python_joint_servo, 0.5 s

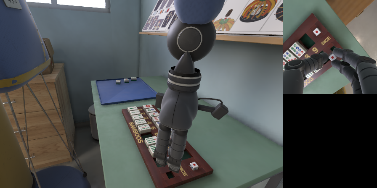R joints 109 69 -123 127 -74 -4 -84, 553 -428 870, 0 1 -100, -65 -76 -1, 8, tips 0 -15 176, 15 17 178, -15 14 178. Torso joints 689. Camera 405 -655 1141, 25 88 -40, 96 -26 3
arm.servo_j([1.908, 1.199, -2.148, 2.212, -1.284, -0.063, -1.467])
arm.gripper.move(0.008)
arm.move_thumb(0.000, -0.015, 0.176)
arm.move_index(0.015, 0.017, 0.178)
arm.move_middle(-0.015, 0.014, 0.178)
torso.move(0.689)

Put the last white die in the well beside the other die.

arm.servo_j([1.863, 1.202, -2.158, 2.188, -1.251, -0.105, -1.498])
arm.gripper.move(0.000)
arm.move_thumb(0.000, -0.012, 0.175)
arm.move_index(0.015, 0.014, 0.177)
arm.move_middle(-0.015, 0.012, 0.177)
